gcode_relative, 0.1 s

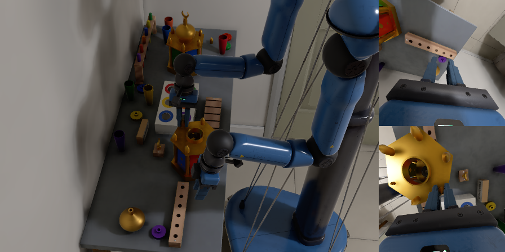R 434 -103 166, 7 25 -97, 97 -26 0, 15. L 431 213 187, 24 0 -97, 6 100 2, 27. Base. Camera 592 1054 1404, -11 -67 -73, -99 16 0

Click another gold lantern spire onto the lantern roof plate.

T1 G91 G1 X0.0 Y0.0 Z0.0 A0.0 B0.0 C0.0 S27.5
